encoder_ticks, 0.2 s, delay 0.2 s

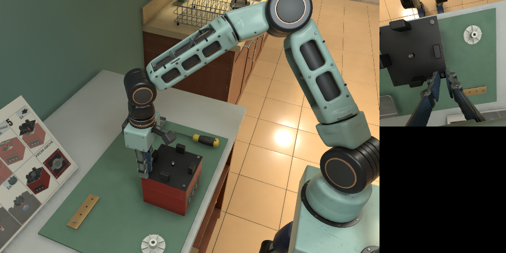R joints 32 42 56 101 -40 59 33, 523 66 163, 0 0 -100, -9 100 0, 16. Torso joints 431. Base. Camera 223 575 855, 24 -70 -67, -93 -36 5
2414,2529,2682,3192,1591,2723,2427,16,431,0,0,2048

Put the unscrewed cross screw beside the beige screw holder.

2327,2463,2543,3194,1706,2673,2969,16,430,0,0,2048
